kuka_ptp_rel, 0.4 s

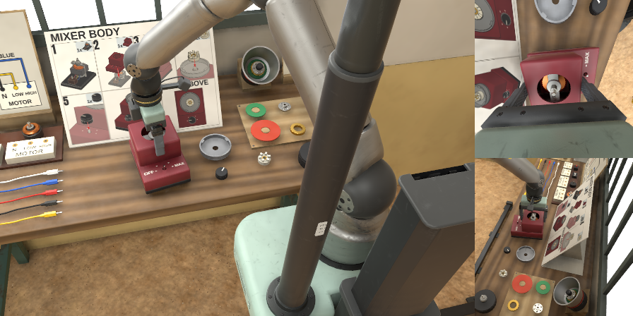R joints -26 36 21 104 -18 43 -42, 418 344 96, 0 0 -100, -99 -16 0, 99. Torso joints 520. Camera -381 353 884, 64 -18 -74, -24 -97 3

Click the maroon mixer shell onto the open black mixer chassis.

PTP_REL {A1 -0.12, A2 0.02, A3 -0.07, A4 0.01, A5 -0.10, A6 -0.06, A7 0.12}
GRIP(110.0)
